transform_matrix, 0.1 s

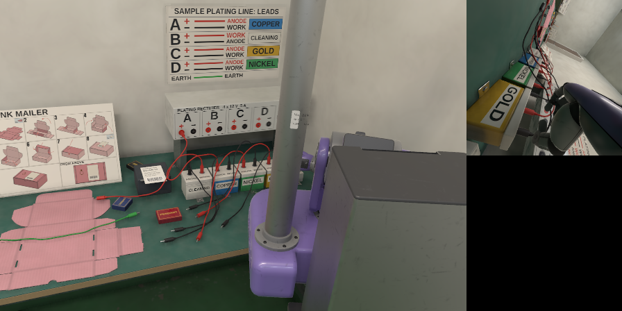R 645 76 120, 88 43 -23, -38 90 20, 5, tips 17 31 104, 18 65 105, 6 36 86, -8 32 77, -18 31 69. Base. Camera -673 277 819, 88 -1 -47, 2 -100 5
matrix: -0.290 -0.384 0.876 0.645 0.092 0.900 0.425 0.076 -0.953 0.204 -0.226 0.120; gripper: 0.005; thumb: 0.017 0.031 0.104; index: 0.018 0.065 0.105; middle: 0.006 0.036 0.086; ring: -0.008 0.032 0.077; little: -0.018 0.031 0.069
base: 0.000 0.000 0.000

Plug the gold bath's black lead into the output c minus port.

matrix: -0.292 -0.386 0.875 0.635 0.092 0.899 0.428 0.083 -0.952 0.206 -0.227 0.120; middle: 0.006 0.036 0.087; ring: -0.008 0.031 0.078; little: -0.018 0.032 0.070
